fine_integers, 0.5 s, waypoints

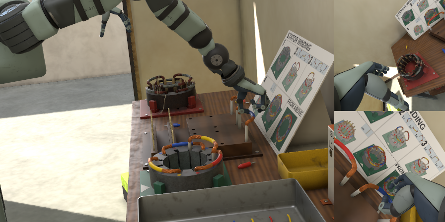R 635 -317 101, 0 2 -100, 95 -32 -1, 11, tips 14 22 91, 14 56 92, 5 36 62, -9 33 55. L 425 235 297, 1 0 -100, -100 0 -1, 81, tips 13 10 103, 18 -89 104, 3 -89 105, -11 -90 102. Base. Camera -48 -1507 574, 32 89 -31, 92 -37 -10
63534,-31727,10058,-25349,-18286,-114,1147,1432,2230,9064,1426,5639,9177,498,3635,6224,-852,3346,5490,42478,23454,29736,-22157,22172,-69,8060,1262,1028,10332,1774,-8899,10427,335,-8948,10526,-1055,-9013,10209,0,0,0

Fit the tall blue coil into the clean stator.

63453,-31816,9164,-25339,-18284,-128,1177,1442,2185,9071,1400,5624,9173,497,3651,6184,-855,3358,5463,42432,23422,29758,-22152,22168,-66,8060,1261,1028,10332,1774,-8899,10427,335,-8948,10526,-1055,-9013,10209,1,-4,4
